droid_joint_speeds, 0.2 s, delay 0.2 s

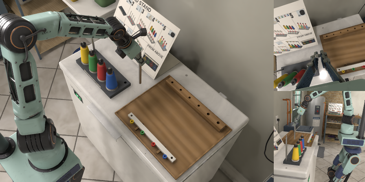R joints -54 19 -54 113 21 32 -5, 562 48 241, 43 -4 -90, -9 -100 1, 11. Torso joints 399. Base. Camera -35 -553 1209, 40 42 -82, 72 -70 -1

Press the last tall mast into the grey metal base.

[-0.23, 0.15, 0.08, 0.08, 0.01, -0.15, 0.31, 1.00, 0.000, 0.000, 0.000, 0.00]
